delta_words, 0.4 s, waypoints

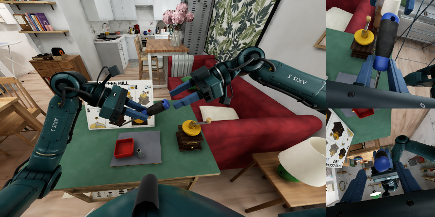R 39 196 282, -86 50 -9, 10 0 -100, 56. L -65 249 270, 82 57 8, 10 0 -100, 26. Base. Head -6 40. Camera 1408, 0 64 77, 100 0 0

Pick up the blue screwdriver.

R left 66 down 40 near 10 tipleft 1 L right 0 close 26 B500500500 E499500
